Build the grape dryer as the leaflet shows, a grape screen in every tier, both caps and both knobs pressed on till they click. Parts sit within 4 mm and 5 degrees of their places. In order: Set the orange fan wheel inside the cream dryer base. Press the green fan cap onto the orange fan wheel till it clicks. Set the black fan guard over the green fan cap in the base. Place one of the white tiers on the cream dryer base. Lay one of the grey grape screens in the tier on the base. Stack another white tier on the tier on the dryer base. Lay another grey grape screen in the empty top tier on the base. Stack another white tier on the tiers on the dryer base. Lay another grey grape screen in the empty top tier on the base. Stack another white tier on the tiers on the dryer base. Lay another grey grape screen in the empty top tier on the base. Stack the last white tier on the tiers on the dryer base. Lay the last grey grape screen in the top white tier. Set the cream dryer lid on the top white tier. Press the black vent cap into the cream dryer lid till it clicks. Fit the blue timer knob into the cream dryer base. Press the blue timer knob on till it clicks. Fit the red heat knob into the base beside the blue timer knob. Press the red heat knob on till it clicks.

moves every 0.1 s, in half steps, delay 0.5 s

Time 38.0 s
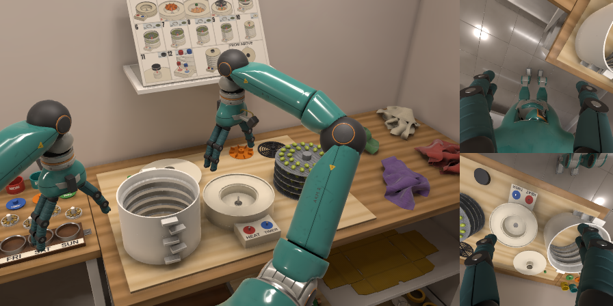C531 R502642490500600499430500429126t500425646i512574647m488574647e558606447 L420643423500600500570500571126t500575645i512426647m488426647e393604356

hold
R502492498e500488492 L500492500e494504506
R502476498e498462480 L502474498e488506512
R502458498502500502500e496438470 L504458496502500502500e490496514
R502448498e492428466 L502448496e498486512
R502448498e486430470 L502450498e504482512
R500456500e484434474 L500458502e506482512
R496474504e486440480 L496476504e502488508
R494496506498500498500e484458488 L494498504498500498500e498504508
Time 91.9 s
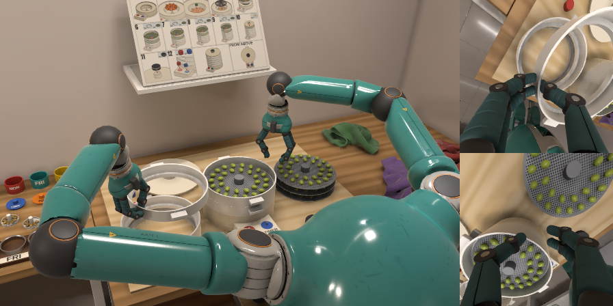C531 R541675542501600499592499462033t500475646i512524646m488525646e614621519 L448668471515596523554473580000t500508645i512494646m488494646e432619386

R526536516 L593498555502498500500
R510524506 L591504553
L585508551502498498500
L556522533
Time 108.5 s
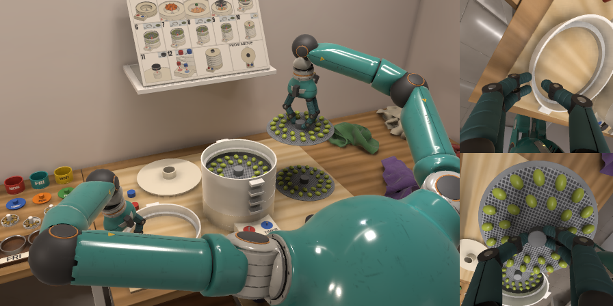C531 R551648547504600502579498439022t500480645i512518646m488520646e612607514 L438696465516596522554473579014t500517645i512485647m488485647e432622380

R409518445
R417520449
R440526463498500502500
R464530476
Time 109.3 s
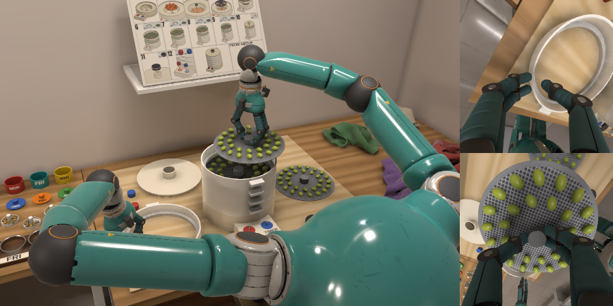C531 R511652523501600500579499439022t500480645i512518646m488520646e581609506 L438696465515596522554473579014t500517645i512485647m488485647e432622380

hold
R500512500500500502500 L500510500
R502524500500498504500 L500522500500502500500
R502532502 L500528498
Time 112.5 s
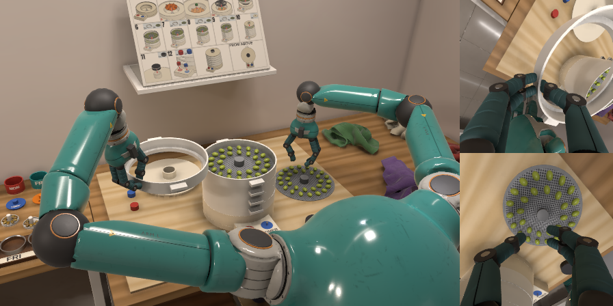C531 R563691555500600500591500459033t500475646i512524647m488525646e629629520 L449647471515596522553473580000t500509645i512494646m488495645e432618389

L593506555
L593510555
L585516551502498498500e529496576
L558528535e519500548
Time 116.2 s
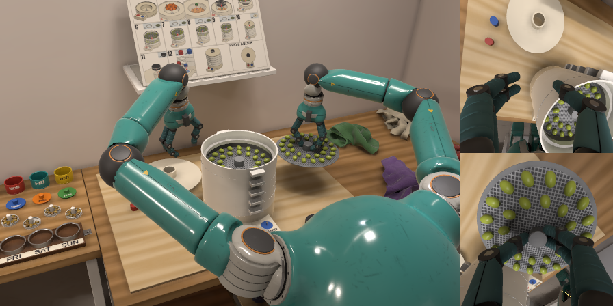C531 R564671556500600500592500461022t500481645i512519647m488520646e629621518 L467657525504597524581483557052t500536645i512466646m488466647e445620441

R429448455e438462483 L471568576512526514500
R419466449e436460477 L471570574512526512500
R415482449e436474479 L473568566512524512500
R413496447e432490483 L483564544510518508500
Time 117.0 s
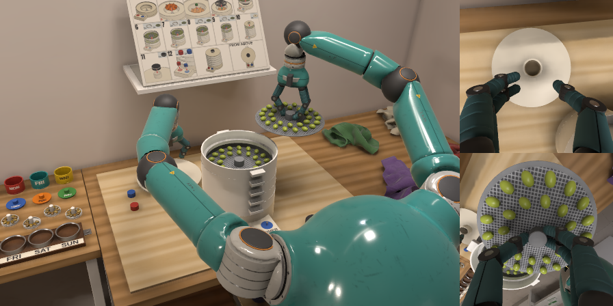C531 R541639541500600500592500461022t500481645i512519647m488520646e606603511 L452690558496593537598498517052t500536645i512466646m488466647e463639463

R421524453e434510473 L500502500500500500500
R442528465 L500502500
R466528480
R486518492500500502500
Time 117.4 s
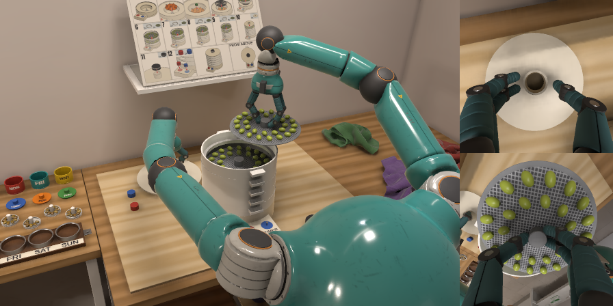C531 R524641531500600500592500461022t500481645i512519647m488520646e595602508 L450696562495592540599500513052t500536645i512466646m488466647e465643465

hold
hold
hold
R500500500
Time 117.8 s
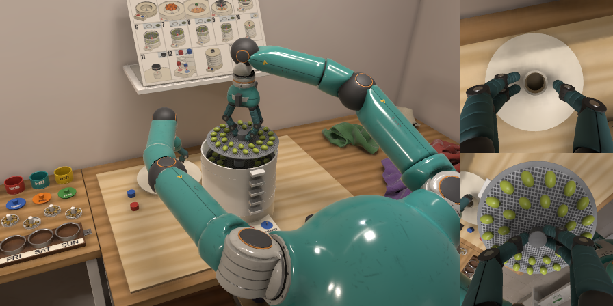C531 R510646522501600500592499461022t500481645i512519647m488520646e580604503 L450696562495592540599500513052t500536645i512466646m488466647e465643465

hold
hold
hold
R498512500500498498500 L500510500
R498524500498498496500 L500522500
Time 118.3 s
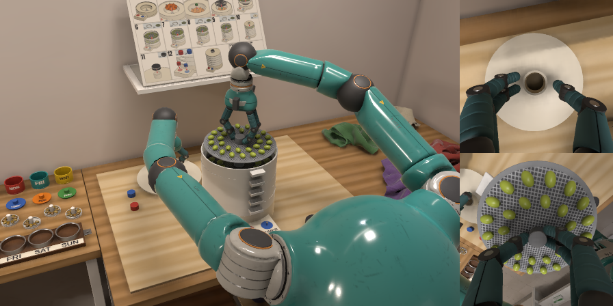C531 R508648521500600500592500461022t500481645i512519647m488520646e579605503 L451696562495592540599500513052t500536645i512466646m488466647e465643464

R498534502 L498528500
R500536502 L498526500
R502534500 L500522500
R504528500t500506498i500495498m500494498 L500518500t500496500i500504500m500504500
R502518502t500502499i500498499m500498499 L500510500t500495500i500505500m500505500
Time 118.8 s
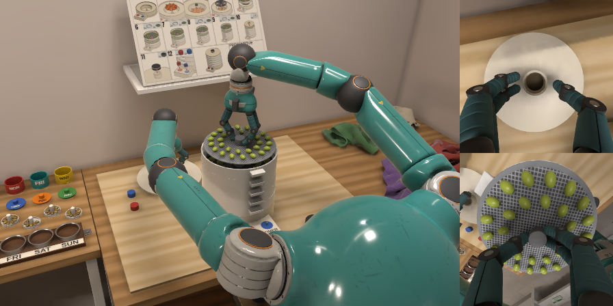C531 R508650521501600500593499462022t500481645i512519647m488520646e579606503 L451698562495592540599500513052t500536645i512466646m488466647e465643464

R500508500t500499500i500501500m500501500 L500506500t500495500m500505500
Rt500498500i500502500m500502500 L500504500500502500500t500495500i500504500m500505500
R500498500t500499500i500501500m500501500 Lt500499500i500505500m500505500
R500476500t500499500i500502500m500502500 L500504500500500500500t500501500m500505500
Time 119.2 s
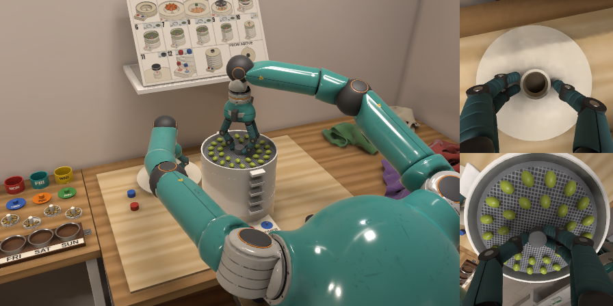C531 R509658521501600499592498462022t500481645i512519647m488520646e580610506 L450704562495592540599500513051t500535645i512467646m488466647e465647465

R506452498t500493500i500507500m500507500 Li500499500m500505500
R538450488500496500500t500484500i500515500m500515500 Lt500499500m500505500
R574462477500494500500t500483500i500517500m500515500 L502498498t500499500m500505500
R592476473500492500500 L502478496t500499500m500505500
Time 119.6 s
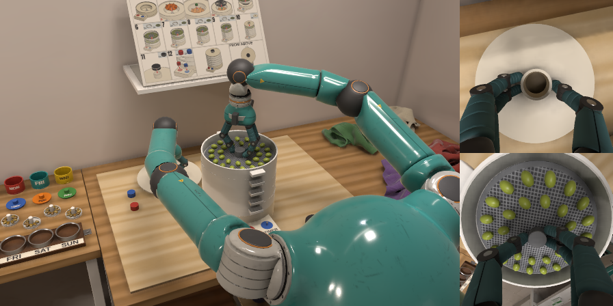C531 R509659521501600499592498462026t500478645i512520647m488522646e580610506 L450704562495591540599500512043t500531646i512471646m488470647e465647465

R596484471500492500500 L500452490t500497499i500502500m500502499
R596494469500492500500 L496426472t500493498i500505499m500504498
R596506469500492500500i500501500 L489418450t500490498i500508499m500506498
R590524471498492500500m500501500 L487420438t500492499i500507499
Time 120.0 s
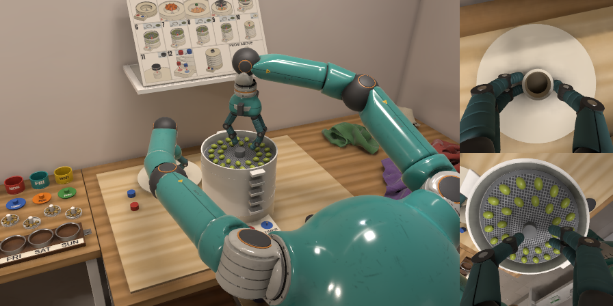C531 R514650519501600499593498464045t500468646i512530647m488531647e583606506 L450704562495591540599500512044t500533646i512471647m488473647e465647465

R586542473498492500500e586512507 L485420436t500500501i500501501m500501501
R574562477498492498500e574518505 L485420438t500498502i500503501m500502502
R560578481498492498500e560528507 L487416442t500498501i500503501m500502501
R548590483500492500500e548536509 L489416446t500496500i500505500m500504500
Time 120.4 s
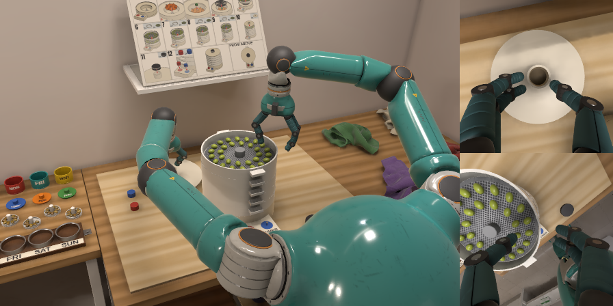C531 R538648512501600501595500470062t500460645i512539647m488538646e611602512 L449690555495591540599500513034t500527644i512475646m488477645e456639457

R538590488500492500500e538536510 L493408454t500495500i500505500m500505500
R534594490500492500500 L504406462t500495500i500505500m500505500
R530596490500492500500 L516410470t500495500i500505500m500505500
R526596492500492500500 L534408480t500495500i500505500m500505500
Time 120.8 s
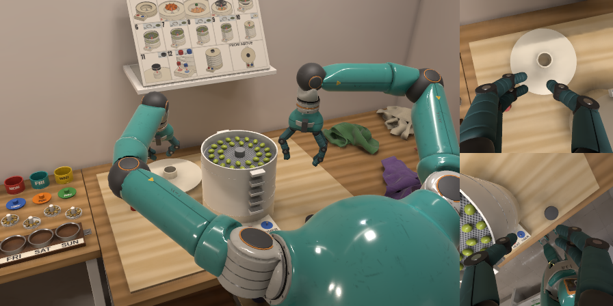C531 R555661507501600500597499476062t500460645i512539647m488539646e628607513 L446672542495591540599500513027t500524646i512479647m488480647e445630445

R520594494500492500500 L554418487t500495500i500505500m500505500
R512578496500494500500e504536510 L574436493t500495500i500505500m500505500
R504554498e496520506 L586454493t500495500i500505500m500505500
R502528498500498500500 L594468491t500495500i500505500m500505500
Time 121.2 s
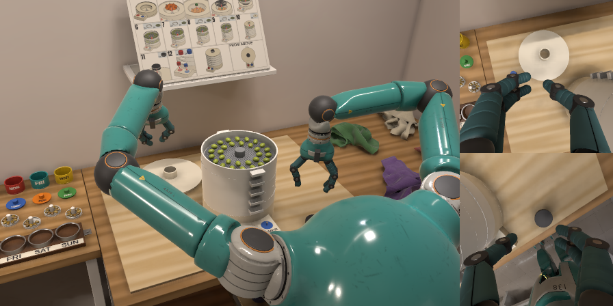C531 R562682504500600500598500482062t500460645i512539647m488539646e636616516 L447652533495591540599500513015t500518645i512484647m488486647e443621439

L598482489t500495500i500506500m500505500
R500502500 L602494485t500495500
L602502483t500498499i500502499m500502499e520484516
L600510481t500495498i500504498m500505498e520486516
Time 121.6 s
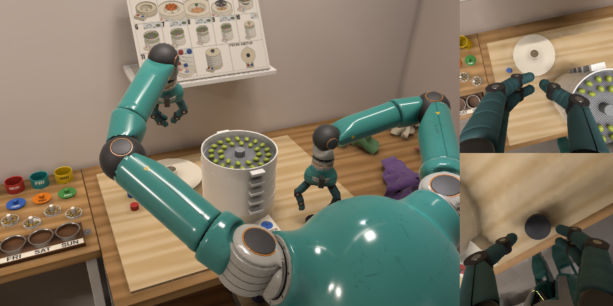C531 R565698503500600500599500486062t500460645i512539647m488539646e637623517 L460638531495591540599500513005t500513645i512489647m488491647e446615440

L596518477t500492496i500507497m500507497e520492518
L592526473
L584532473t500498500i500502500m500501500
L558540481t500499500i500501500
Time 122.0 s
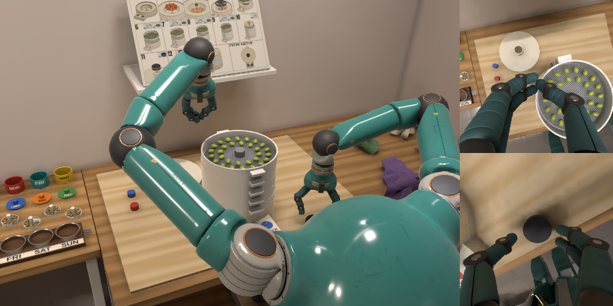C531 R565700502500600500599500487062t500460645i512539647m488539646e636624518 L484635527495591540599500513000t500507645i512495647m488496647e452609445

L528542492
L508526498
L500508500
hold
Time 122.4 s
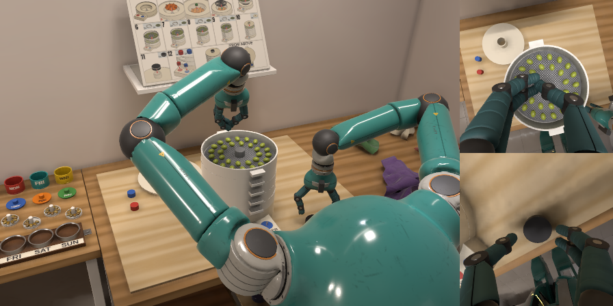C531 R565700502500600500599500487062t500460645i512539647m488539646e636624518 L503639522495591541599500513000t500505644i512497646m488497646e456608448

hold
hold
hold
hold
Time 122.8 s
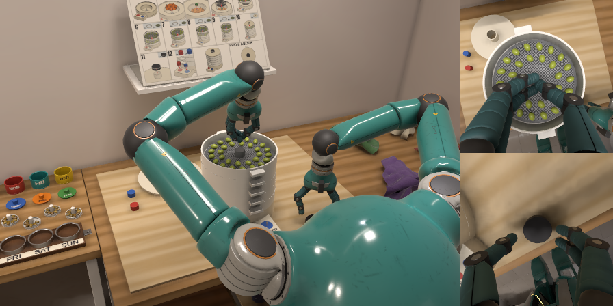C531 R565700502500600500599500487062t500460645i512539647m488539646e636624518 L508646521495591540599500513000t500506645i512497646m488497647e457610450

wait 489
L480492516500498500500t500501500i500499500m500499500
L458486536500496500500t500511501i500488501m500488501
L441492553500494500500t500524501i500475501m500475501
L427502563500492500500t500527500i500471500m500471500
L419514565500490500500
L417528561502492502500i500489499m500489499
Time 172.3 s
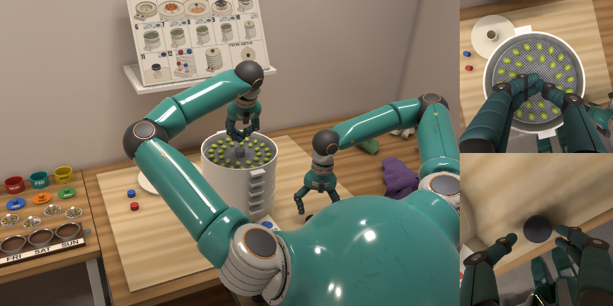C531 R565700502500600500599500487062t500460645i512539647m488539646e636624518 L508646521495591540599500513000t500506645i512497646m488497647e457610450

L423546553502492502500
L428562543500490500500
L436574535500490500500
L440580531502492500500
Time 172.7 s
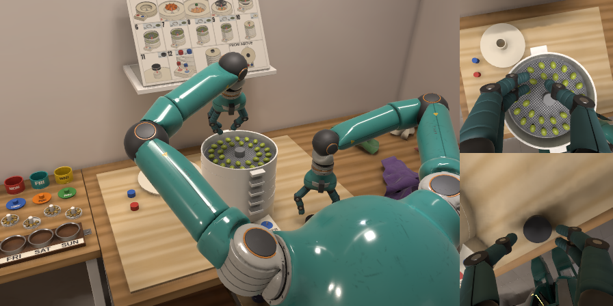C531 R565700502500600500599500487062t500460645i512539647m488539646e636624518 L494644533493592539598500518040t500530646i512472647m488473647e457613452

L442582533502492500500
L442578537502492500500
L440578543502492502500
L441576547500490502500
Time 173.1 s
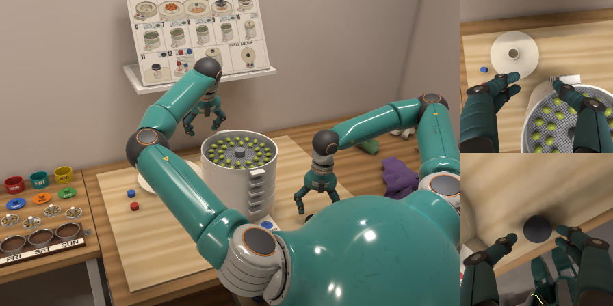C531 R565700502500600500599500487062t500460645i512539647m488539646e636624518 L477656544490592539597500525052t500535645i512466647m488466647e456621454

L447576545500490500500
L450578543502492500500
L466568528502494500500
L486554512
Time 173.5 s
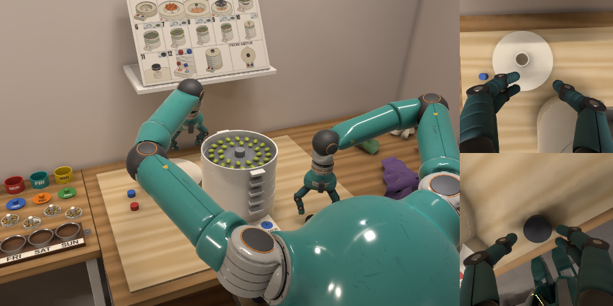C531 R565700502500600500599500487062t500460645i512539647m488539646e636624518 L464674552488591539595500530052t500535645i512466647m488466647e457631457

L496528504500498502500
hold
hold
hold
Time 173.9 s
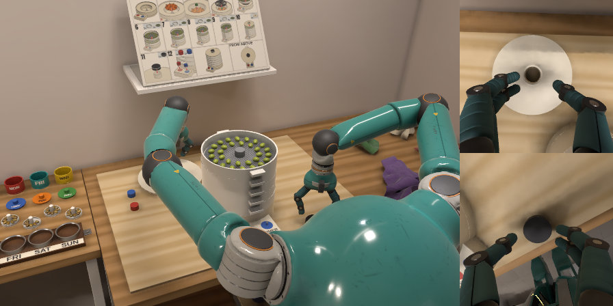C531 R565700502500600500599500487062t500460645i512539647m488539646e636624518 L452691561486592538593500536052t500535645i512466647m488466647e465640465

hold
L502516502502500500500
L502534504
L502536504
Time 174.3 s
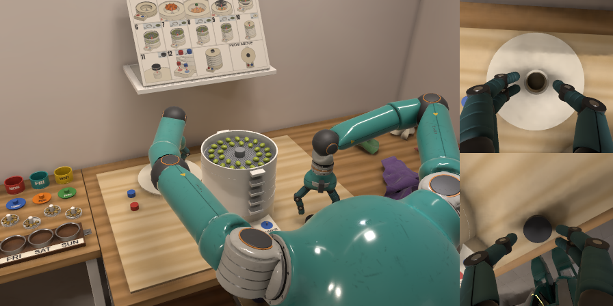C531 R565700502500600500599500487062t500460645i512539647m488539646e636624518 L451696562484592537593500538052t500535645i512466647m488466647e466642466

L500526502t500496500i500504500m500504500
L502516500t500495500i500505500m500505500
L500508500t500495500i500505500m500505500
L500502500t500495500i500505500m500505500
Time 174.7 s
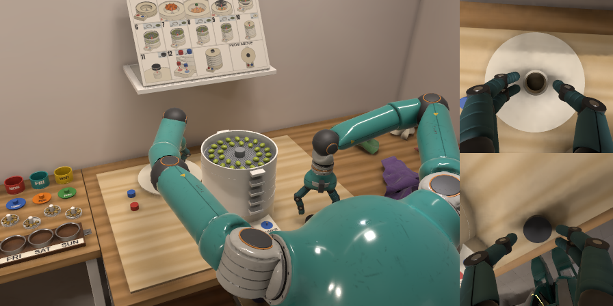C531 R565700502500600500599500487062t500460645i512539647m488539646e636624518 L451700562484591538593500538052t500535645i512466647m488466647e466644466

L502502500500500498500t500498500i500505500m500499500
Li500501500m500502500
Lt500495499i500503499m500504499
L500500500t500492498i500506498m500508498
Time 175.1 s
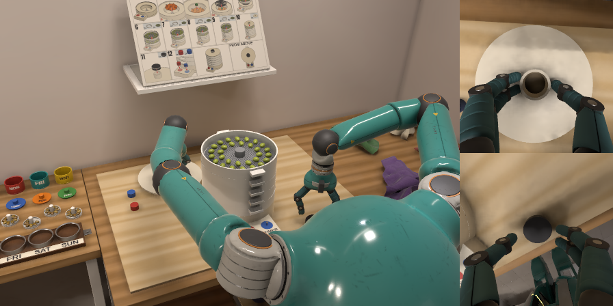C531 R565700502500600500599500487062t500460645i512539647m488539646e636624518 L451704562484591538593500538045t500531646i512469647m488469647e467646466

Lt500491497i500507498
Lt500491498i500507499m500508499
hold
hold
L500474496
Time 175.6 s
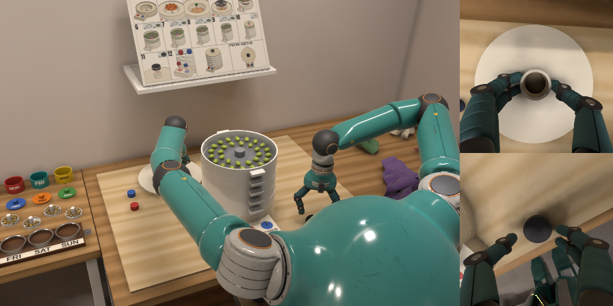C531 R565700502500600500599500487062t500460645i512539647m488539646e636624518 L452704562485591538593499538041t500530645i512471646m488471646e467646466

L500448490
R500498500 L500424474
L497416454
L493410444
L493416440
L491418438
L487416438e463448448
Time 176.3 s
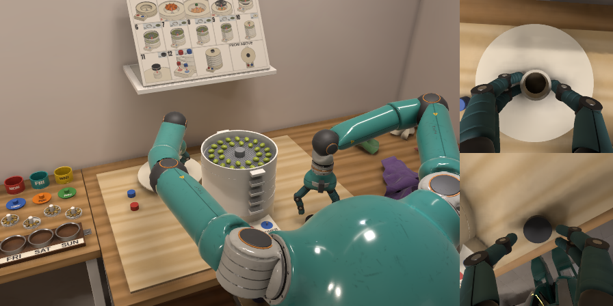C531 R565700503500600500599500487062t500460645i512539647m488539646e636624518 L451698561485591538593500538041t500530645i512471647m488471647e465643465

L485416440
L485416442
L487416446
L495412450
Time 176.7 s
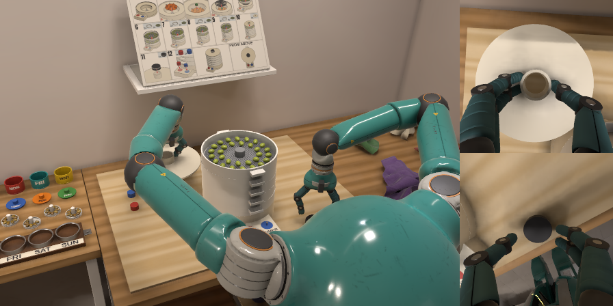C531 R565700503500600500599500487062t500460645i512539647m488539646e636624518 L450678548485591538593500538041t500530645i512471647m488471647e450630451

L518414458
L542420468
L568438479
L588462489
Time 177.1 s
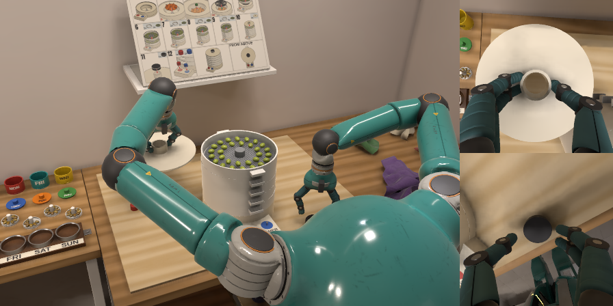C531 R565700502500600500599500487062t500460645i512539647m488539646e636624518 L447659535485591538593499538041t500530645i512471647m488471647e444621440

L598480495
L602488495
L602496493
L602500491
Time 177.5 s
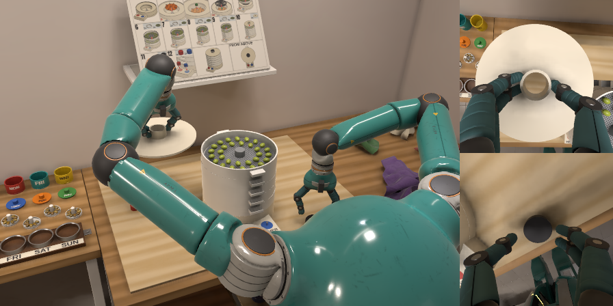C531 R565700502500600500599500487062t500460645i512539647m488539646e636624518 L451643527485591538593499538041t500530645i512471647m488471647e444615437

L602504489
L600506489e536482532
L598512487e538486532
L592518485500500500500e536490530
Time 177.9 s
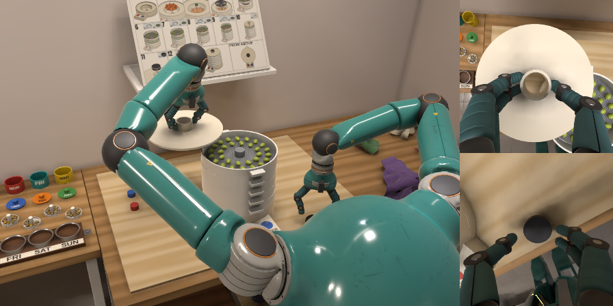C531 R565700503500600500599500487062t500460645i512539647m488539646e636624518 L475637525485591538593499538041t500530645i512471647m488471647e450610443

L562530489
L530534496
L508524498
hold
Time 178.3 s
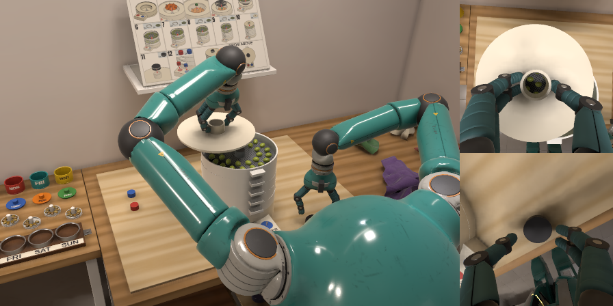C531 R565700503500600500599500487062t500460645i512539647m488539646e636624518 L497638523485591538592499538041t500530645i512471647m488471647e458606449

L500500500
L500500500
hold
hold
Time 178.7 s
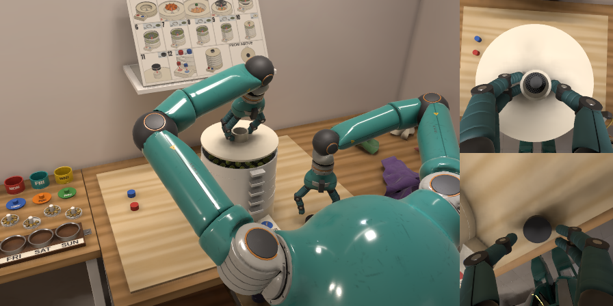C531 R565700503500600500599500487062t500460645i512539647m488539646e636624518 L508644521484591538592500538041t500530645i512471647m488471647e461607453

R502518498 L498506500498500500500
R502534496500502502500 L496516500496500500500
R502534498 L498520502
R502528500500500500500t500504500i500496500m500496500 L500518502t500493499i500505499m500506499
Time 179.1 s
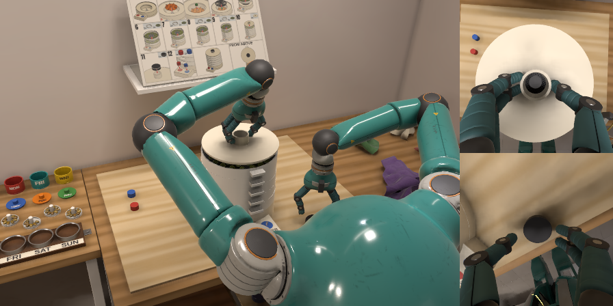C531 R565700502500600500599500487062t500460645i512539647m488539646e636624518 L509645521485591538592500538041t500530645i512471647m488471647e461608453

R500518500t500505500i500495500m500495500 L500512500t500498500i500502500m500502500
Rt500505500i500495500m500495500 L500506498t500501500i500499500m500499500
R500502500t500505500i500495500m500495500 Lt500502500i500498500m500498500
Rt500505500i500495500m500495500 L500496500t500503500i500496500m500496500
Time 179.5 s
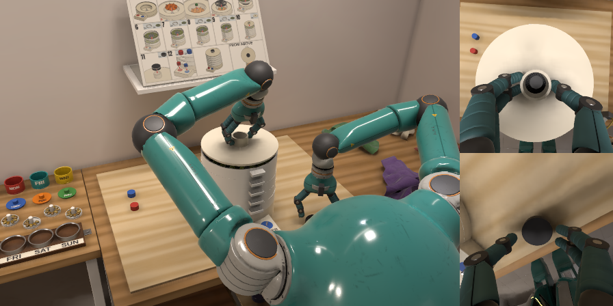C531 R566704502500600500599500486062t500460645i512539647m488539646e636627518 L508648521485592536592500538041t500530645i512471647m488471647e461609453

R500500500t500501500i500499500m500499500 L498474500498498500500t500504500i500496500m500496500
Rt500504499i500497499m500497499 L490452502498492500500t500503500
Rt500508498i500495499m500495499 L456462509494464496500
R500496500t500510498i500493499m500494499 L418486517488434492500
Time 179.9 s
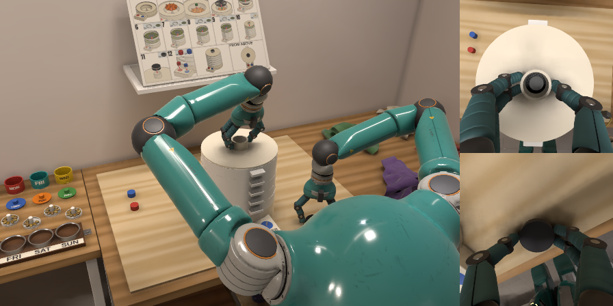C531 R566707502500600500599500486054t500464646i512535647m488535646e636628519 L508650521485592537593500538043t500531646i512471647m488470647e460610453

R498472500m500494499 L400508519486422488500
R496440500i500493499m500493499 L400520517488420486500e500506504
R490414498 L402532511490420486500e498502500
R482398498 L406540509494422486500e492510498
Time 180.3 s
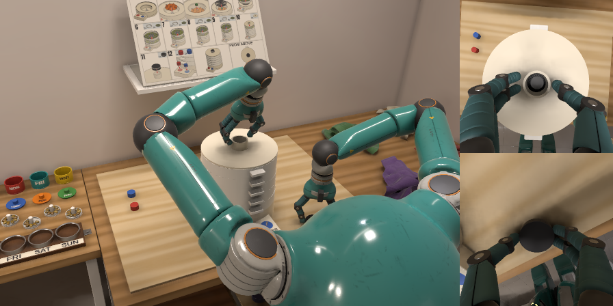C531 R566707502500600500599500486052t500465646i512533647m488533646e636628519 L506643521483592534590500544051t500535646i512467647m488466647e462607453

R474392498 L410548507496422484500
R470394498e476450488 L412560505498420482500
R464394500e472448488 L416566505502420482500
R460396500e464450486 L420568505504420484500
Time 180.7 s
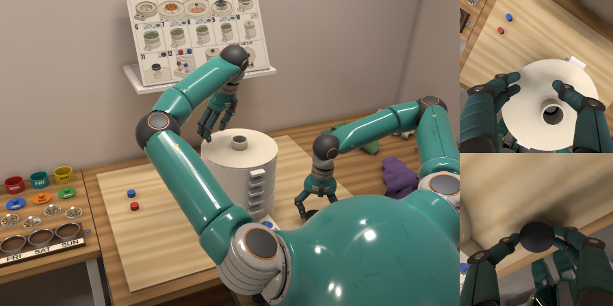C531 R565699502500600500599500486050t500466645i512533647m488533646e637623518 L484646525478597512550500587052t500535646i512466647m488466647e463608454

R454404505 L424572505506422484500
R448404511 L424570509510422484500
R440412517 L424572513512422486500
R430418521 L424568519512420488500
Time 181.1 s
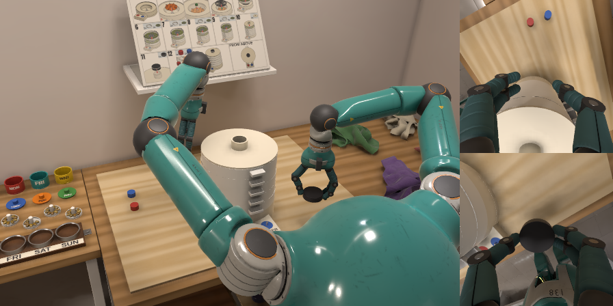C531 R559675502500600500599500486050t500466645i512533647m488533646e632611515 L465658526488599499491500600052t500535646i512466647m488466647e459615454

R422428527 L424564523514420490500
R416438533 L424562525516420492500
R410452539 L424562529518420496500
R408468543 L430560529518426498500
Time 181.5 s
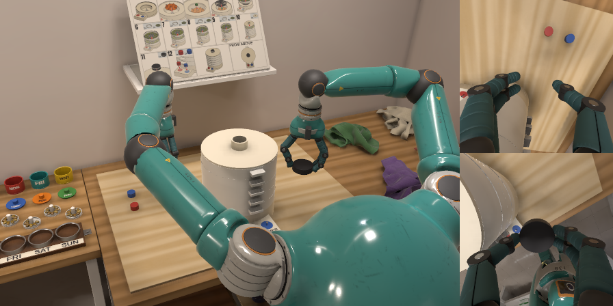C531 R549653504500600500599500486050t500466645i512533647m488533646e621603512 L448673527502600501436500577052t500535646i512466647m488466647e453625453

R410484543 L452552521514446500500
R414494541 L474546512508466502500
R436512533 L488530504504482502500
R462534520 L496512500502492500500
